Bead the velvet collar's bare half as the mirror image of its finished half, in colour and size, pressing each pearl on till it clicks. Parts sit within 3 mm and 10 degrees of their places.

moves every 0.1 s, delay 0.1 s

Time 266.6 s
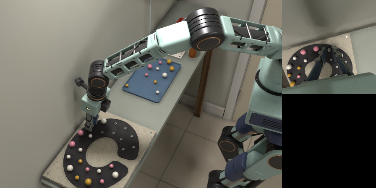C547 R453761461481598509544500590023e541647449

R502495502
R504484506
R509479517500500499500
R517484532499500498500
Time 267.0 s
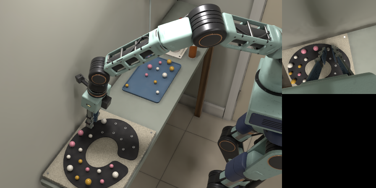C547 R455755464481598509544500590023e543642451

R522491543499501497500
R524496545498501496500
R525499545498500496500
R525501545499500496500
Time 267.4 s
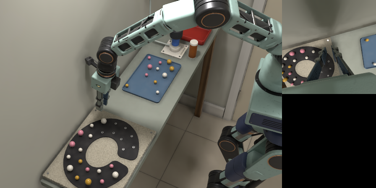C547 R465753483486599507545500589023e545634462

R525500546499500496500
R524500545498500496500
R524501545498500496500
R524502545499500496500
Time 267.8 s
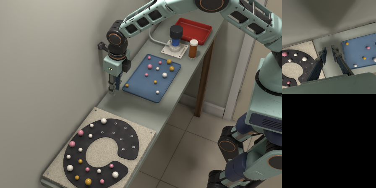C547 R476753503491600504545500589023e547630475

R522505538499500497500
R517510530
R510510518e497503507
R504506508
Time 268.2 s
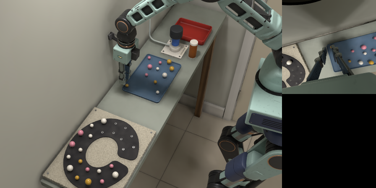C547 R483756516494600503545500589023e547630482

hold
hold
hold
R500509500
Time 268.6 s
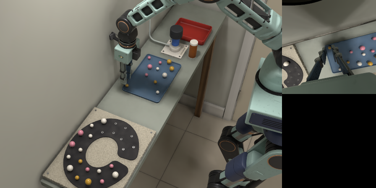C547 R483757516494600503545500589023e547630482

R500517501
R500518501
R500514500
R500508500
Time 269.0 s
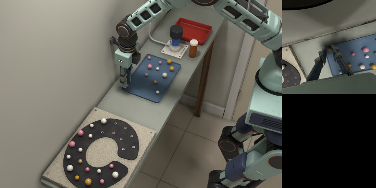C547 R483764516494600503545500589023e544634483

hold
hold
hold
R500500500500500500478
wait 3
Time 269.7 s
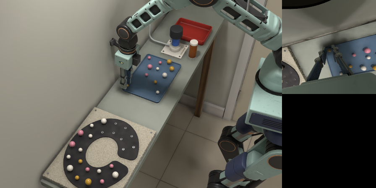C547 R483764517494600503545500589023e544634483

hold
hold
hold
hold
